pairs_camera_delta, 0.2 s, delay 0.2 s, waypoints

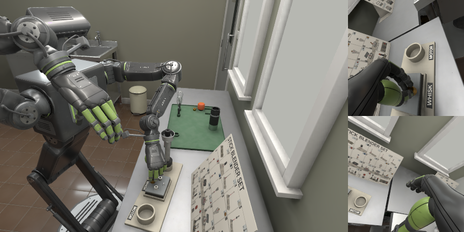R -182 26 488, -3 86 51, 92 23 -32, 96, tips 15 -12 123, 21 106 124, 4 106 125, -13 107 122, -28 104 102. L -89 250 841, -3 86 51, -30 -50 82, 2, tips 15 -38 125, 24 -56 126, 6 -54 125, -10 -40 66, -21 -39 60. Base. Camera 721, 3 -86 -51

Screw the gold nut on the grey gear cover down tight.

R: position x=+1 y=+2 z=+0 | L: position x=+1 y=-3 z=-2 rotation rx=+0.5 ry=-25.0 rz=-14.7 grip=+4 thumb thumb_x=+0 thumb_y=+0 thumb_z=-1 index index_x=-1 index_y=+0 index_z=+0 middle middle_x=+0 middle_y=-6 middle_z=+2 ring ring_x=+0 ring_y=+0 ring_z=+0 little little_x=+0 little_y=+0 little_z=+0 | base forward=+0 left=+1 turn_left=+0.0
